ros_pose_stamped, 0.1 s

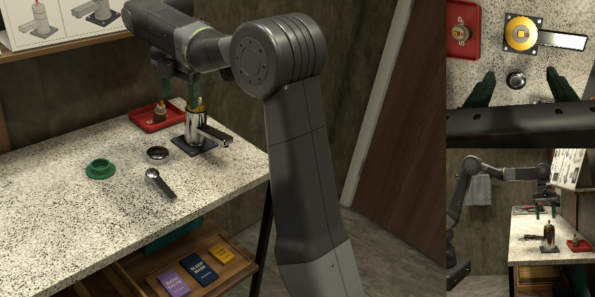R 652 29 977, 9 -15 -99, -88 -47 -1, 73. Base. Camera -210 382 1471, 72 -40 -56, -44 -90 8
pose: {position: {x: 0.6523, y: 0.0288, z: 0.9769}, orientation: {x: 0.855, y: -0.511, z: 0.074, w: 0.041}}
gripper: {position: 0.0726}
base: {forward: 0.0000, left: 0.0000, turn_left: 0.000}

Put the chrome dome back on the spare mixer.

pose: {position: {x: 0.6456, y: 0.0482, z: 0.9775}, orientation: {x: 0.932, y: -0.344, z: 0.106, w: 0.037}}
base: {forward: 0.0002, left: 0.0000, turn_left: 0.000}
